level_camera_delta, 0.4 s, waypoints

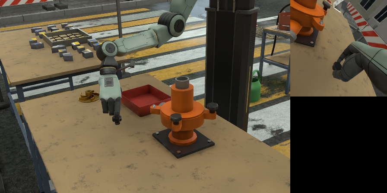R -140 593 1138, 1 100 0, 6 0 -100, 20, tips 19 29 148, 20 82 150, 8 54 76, -13 51 67. Base. Camera 1440, -2 41 91, 100 5 0

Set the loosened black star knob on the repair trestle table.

R495536502500514501485t501519495i502482496m500499501r500499501 B500500500
